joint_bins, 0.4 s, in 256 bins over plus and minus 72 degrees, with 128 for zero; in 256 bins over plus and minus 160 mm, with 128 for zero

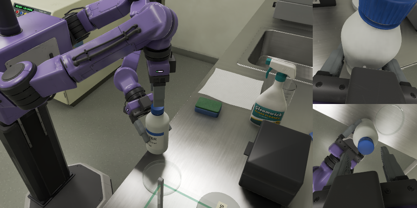R joints 106 -9 106 40 33 143 137, 560 50 251, 0 0 -100, 60 -80 0, 61. L joints 123 34 46 123 -144 -49 120, 562 48 98, 79 -36 -50, -42 -91 0, 71. Torso joints 753. Camera 851 -455 708, -38 66 -65, 86 50 0

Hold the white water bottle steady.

128 128 128 128 128 128 128 166 128 128 128 128 128 128 128 165 128
